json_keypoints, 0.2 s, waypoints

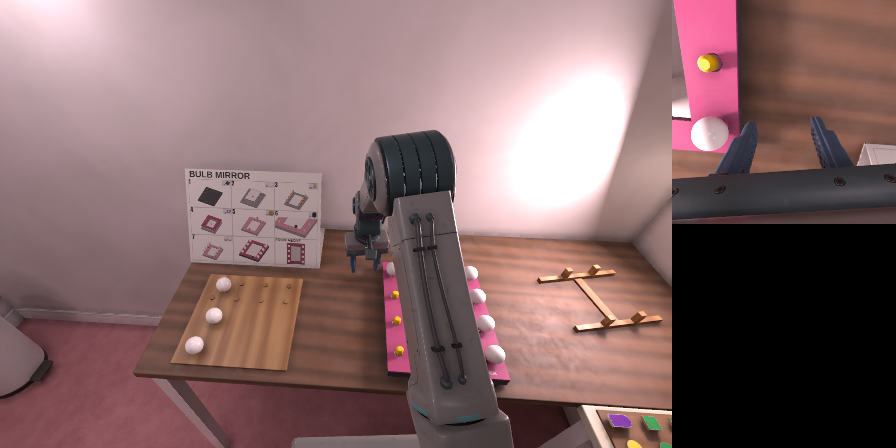R 595 53 93, 1 -1 -100, -8 100 -1, 54. Base. Camera 7 149 782, 75 -2 -67, -2 -100 0
{"arm": {"points": [594.1, 54.0, 213.3, 597.7, 16.7, 93.5, 591.8, 90.0, 93.1]}, "base": [0.0, 0.0, 0.000]}

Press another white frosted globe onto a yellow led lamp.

{"arm": {"points": [580.4, 104.8, 213.2, 584.0, 68.0, 93.2, 578.1, 141.4, 93.2]}}
